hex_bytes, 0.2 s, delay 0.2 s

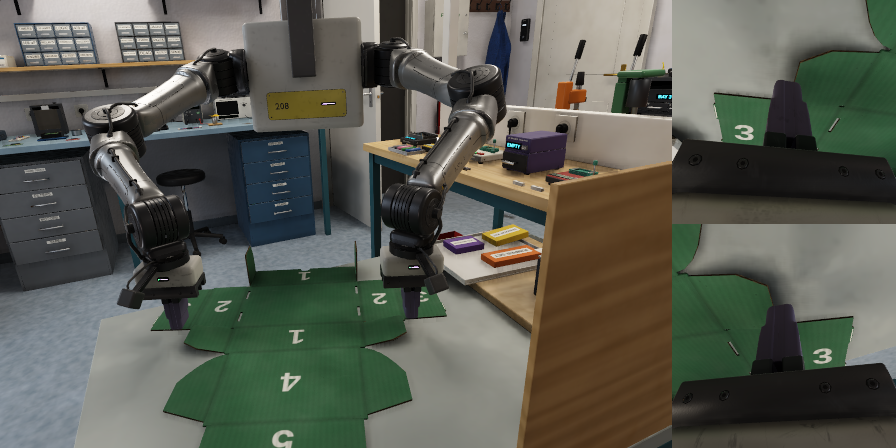R -286 381 616, 0 100 0, -100 0 -1, 0. L 106 381 619, 0 100 0, -100 0 -1, 0. Camera 429, -2 34 94, 100 5 0

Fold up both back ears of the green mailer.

80B7C5895800800800FFF80B82D889800800800FED
